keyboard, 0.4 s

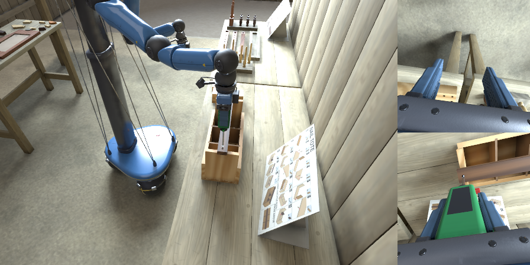R 91 611 708, 4 100 -3, 17 2 99, 46. L -95 833 1556, 12 99 -1, 16 -1 99, 65. Base. Camera 993, 0 69 72, 100 1 0

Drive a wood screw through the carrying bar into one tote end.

R> f3 x10
